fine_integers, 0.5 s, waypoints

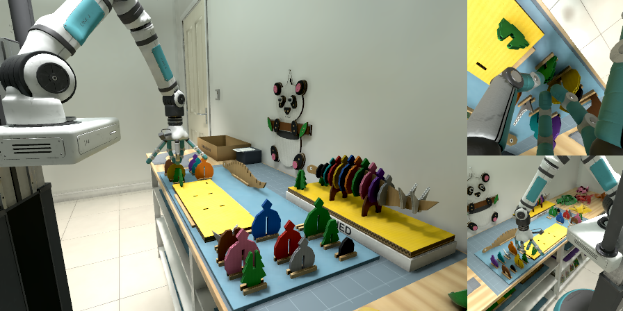R 327 380 115, -1 0 -100, -18 98 1, 14, tips 0 -15 147, 113 -36 130, 9 13 147, -9 12 147, -113 -36 130. Base. Camera 435 -670 371, 12 97 -22, 99 -13 -1
32703,37974,11496,2756,-31208,-74,1449,0,-1519,14659,11253,-3627,12956,883,1253,14682,-875,1246,14692,-11252,-3627,12956,0,0,0

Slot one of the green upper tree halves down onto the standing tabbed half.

32494,38805,10510,4616,-31052,27,1436,0,-1515,14662,11182,-3654,12993,883,1269,14681,-874,1262,14691,-11180,-3656,12993,4,3,0
